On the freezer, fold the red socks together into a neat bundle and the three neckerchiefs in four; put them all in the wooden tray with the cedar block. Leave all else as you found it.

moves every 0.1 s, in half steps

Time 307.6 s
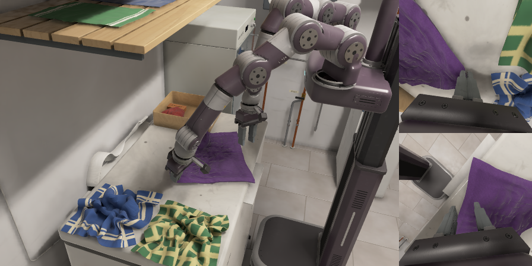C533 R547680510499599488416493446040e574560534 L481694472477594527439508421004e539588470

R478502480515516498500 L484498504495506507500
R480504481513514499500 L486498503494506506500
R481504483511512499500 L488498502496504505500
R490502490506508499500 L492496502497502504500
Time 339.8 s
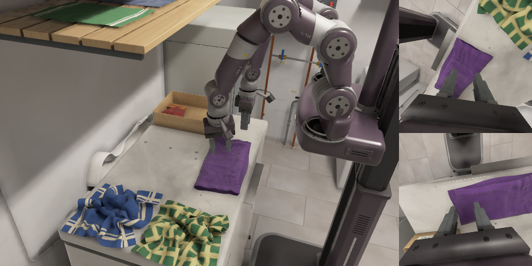C533 R548672528501600500472500404039e571549533 L520663474510598514401511495040e550547461

R494484489499500498500 L491488521496530509500
R494484489 L489490522498530508500
R495486487 L489492522497528506500
R495486487 L491494521497526506500
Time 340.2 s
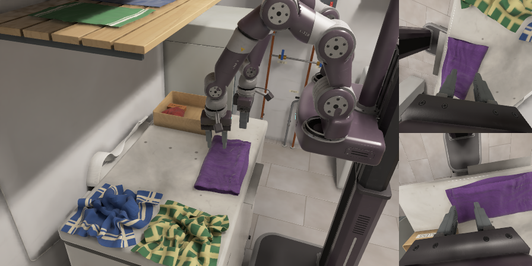C533 R546669526502600500471500404039e572548532 L517661478507599509402506517040e551546465

R494486489499502498500 L493494520498526508500
R494488489 L493494520498526508500
R496488489 L493494520497524506500
R496490489 L493496520497522506500
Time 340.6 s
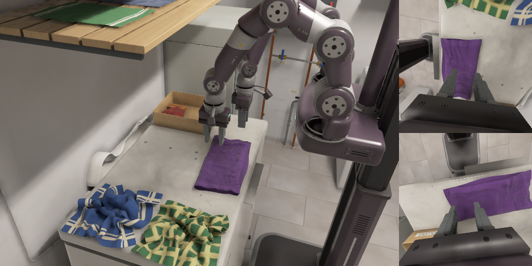C533 R544666523503600499471500404039e573547531 L515660483504600506406501535040e551546468

R496490489 L495498519497520506500
L497498511
L500498504501504502500
hold
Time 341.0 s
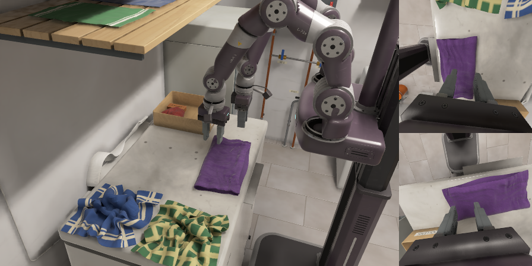C533 R544665522503600499471500404039e574546530 L514660485502600505409499542040e552546470

L504498500500500500500
hold
hold
R503504496501500502500 L497500506500508500500
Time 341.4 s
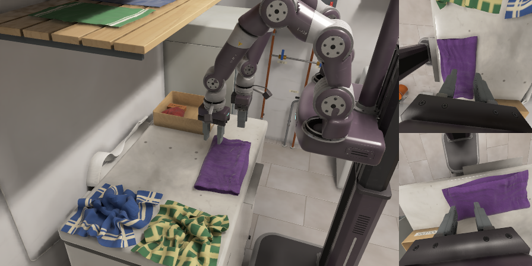C533 R544666522503600499471500404039e574546530 L514660485502600505410500543040e552546470

R504510491500498504500 L492502511500516500500
R505512488501498506500 L491504512500520500500
R507512487502500508500 L492504514502522499500
R506514485502498508500 L493506516502524499500
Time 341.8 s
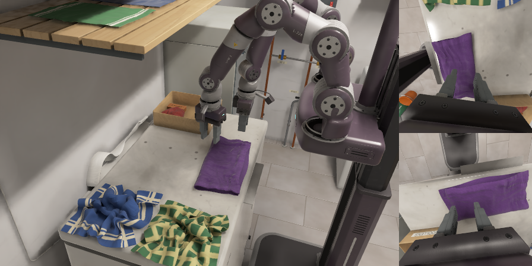C533 R544669519498600501472500404039e573548528 L511662488504600505418500557040e549548472

R506514485502498508500 L493508516500526500500
R506516485502498508500 L491508516500526500500
R504516486502498508500 L492510518502526499500
R501516486502498508500 L494510517502526499500
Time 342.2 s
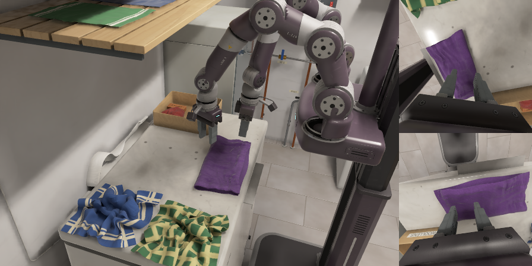C533 R544672515492600502473500404039e573550524 L509664491505600504431501572040e547551474

R501518486502498508500 L494510517502528499500
R500518484502498508500 L496514518500528500500
R500518484499498507500 L497514520500528500500
R499518482499500507500 L497516520502530499500
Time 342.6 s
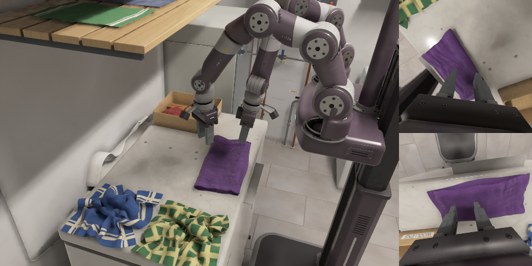C533 R544677512487599503475500403039e574554520 L508667495507600503449501586040e544555477

R498518483501500506500 L499516519502530499500
R497520481501498506500 L501516518503530501500
R497520481501500506500 L503518519503530501500
R498520483501500506500 L503518519502528499500
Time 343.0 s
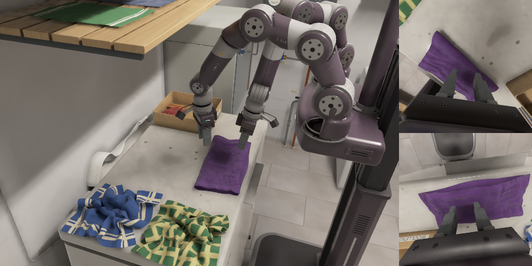C533 R543682507482598504475500403039e576560517 L507672500508600503470500595040e542559480

R498518485501498506500 L505518518501528497500
R497520486501498506500 L509518520500528496500
R498520488501500506500 L510518522500528496500
R501520493500500504500 L510520522501528497500
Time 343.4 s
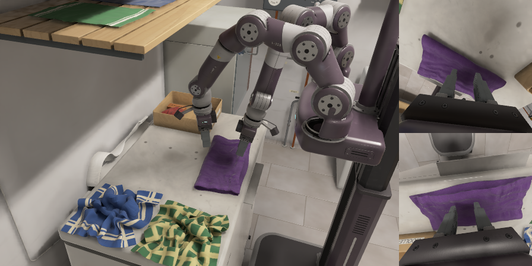C533 R542687504478597506475500403039e578566515 L509676504512599500492501600040e540564484

R500520496500498504500 L510522522501528497500
R498520496 L509524520500526496500
R500522496 L508528518500526496500
R501522497 L506530515502526495500
